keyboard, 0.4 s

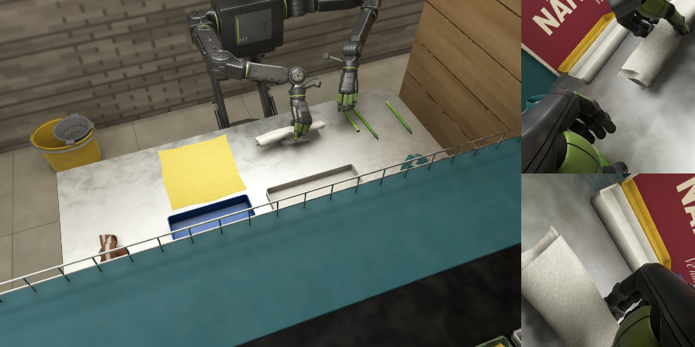R 118 1248 1236, -28 95 -15, 46 -1 -89, 38, tips 18 -1 124, 21 53 125, 4 52 125, -13 52 123, -28 90 109. L 304 1233 1379, -4 98 -17, 18 17 97, 36, tips 15 -21 124, 21 -72 126, 4 -73 125, -13 -73 122, -28 -75 109. Base. Camera 2164, -2 77 64, 100 2 0

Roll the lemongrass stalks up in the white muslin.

R> a9 f16 w24 i1 j1 x15
